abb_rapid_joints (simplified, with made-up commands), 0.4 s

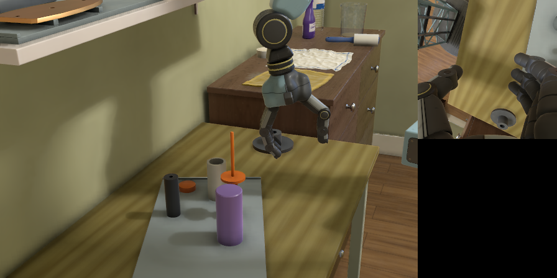R joints -17 22 19 127 -7 46 8, 420 243 166, -21 -11 -97, 82 52 -24, 89, tips 0 -58 176, 30 55 178, 0 55 178, -30 55 178. Torso joints 528. Camera -156 1271 675, 59 -71 -39, -78 -63 -4
MoveAbsJ [-16.9,21.5,18.6,127.0,-6.6,46.4,8.2], v10, fine, tool0;
g_MoveTo 89.0;
Set_thumb [0.0,-57.6,176.0];
Set_index [30.3,54.8,178.0];
Set_middle [0.0,54.8,178.0];
Set_ring [-30.3,54.8,178.0];
Set_torso [528.3];

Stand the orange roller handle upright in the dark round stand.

MoveAbsJ [-17.4,19.9,17.6,128.6,-0.4,36.7,17.7], v100, fine, tool0;
g_MoveTo 89.5;
Set_thumb [0.0,-57.6,175.4];
Set_index [30.3,55.7,178.0];
Set_middle [0.0,55.7,178.0];
Set_ring [-30.3,55.7,178.0];
